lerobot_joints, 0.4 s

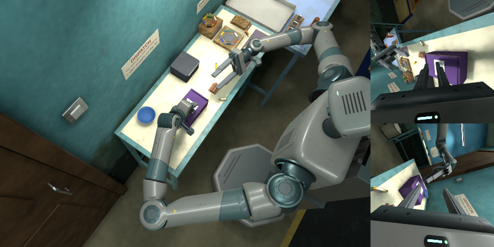R joints 29 63 -48 122 -38 27 -145, 501 -125 1012, 24 97 -9, 44 -3 90, 74. L joints 72 44 -80 114 -81 53 -122, 532 31 964, -4 -70 -71, 5 71 -71, 24. Torso joints 717. Base. Camera 312 482 2083, 17 -30 -94, -84 -54 2
{"right_j1.pos": 29.4, "right_j2.pos": 63.1, "right_j3.pos": -48.5, "right_j4.pos": 122.1, "right_j5.pos": -38.5, "right_j6.pos": 26.8, "right_j7.pos": -145.3, "right_grip.pos": 57, "left_j1.pos": 72.3, "left_j2.pos": 44.3, "left_j3.pos": -79.7, "left_j4.pos": 114.2, "left_j5.pos": -80.8, "left_j6.pos": 52.9, "left_j7.pos": -122.2, "left_grip.pos": 18, "t1.pos": 717.4, "forward.pos": 0.0, "left.pos": 0.0, "turn_left.pos": 0.0}

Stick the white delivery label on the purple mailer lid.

{"right_j1.pos": 26.1, "right_j2.pos": 68.8, "right_j3.pos": -42.0, "right_j4.pos": 123.7, "right_j5.pos": -32.2, "right_j6.pos": 30.4, "right_j7.pos": -147.3, "right_grip.pos": 70, "left_j1.pos": 76.1, "left_j2.pos": 54.9, "left_j3.pos": -76.4, "left_j4.pos": 119.4, "left_j5.pos": -70.9, "left_j6.pos": 57.7, "left_j7.pos": -127.1, "left_grip.pos": 68, "t1.pos": 716.6, "forward.pos": 0.1, "left.pos": 0.0, "turn_left.pos": 0.0}
